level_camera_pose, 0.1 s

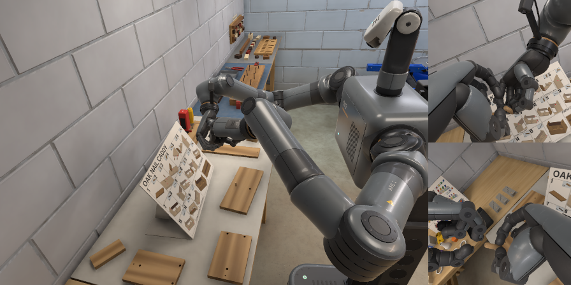R -24 530 742, 60 44 -67, -80 41 -45, 0, tips 17 37 107, 25 54 109, 6 45 64, -14 43 57. L -18 495 727, -24 88 40, 90 36 -25, 6, tips 18 -30 107, 25 -63 109, 6 -44 75, -13 -40 66. Base. Camera 892, -5 57 82, 100 8 0
R494632435560544433420541455000t500500500i500500500m500500500r500500500 L495624432476588540590536475006t500500500i500500500m500500500r500500500 B500500500

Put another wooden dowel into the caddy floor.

Rt501504499i500495497 L495624432476588540590536475007r500501500
